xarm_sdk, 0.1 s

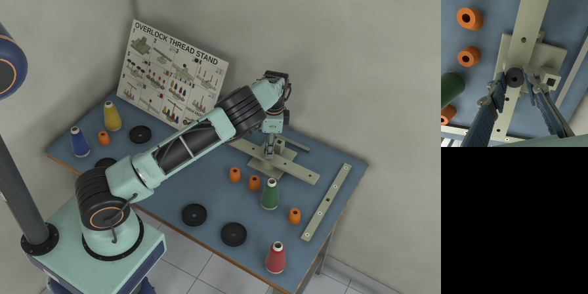R 613 -111 849, 0 0 -100, 86 51 -1, 30. Base. Camera -353 -582 2083, 54 37 -75, 56 -83 -1
arm.set_servo_cartesian([613.0, -110.9, 849.5, -179.6, 0.1, 120.5])
arm.set_gripper_position(185)
base.move(0.0, 0.0, 0.0)

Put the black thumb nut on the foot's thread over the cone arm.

arm.set_servo_cartesian([613.0, -111.1, 842.0, -179.8, 0.3, 120.5])
arm.set_gripper_position(152)
base.move(0.1, 0.0, 0.0)
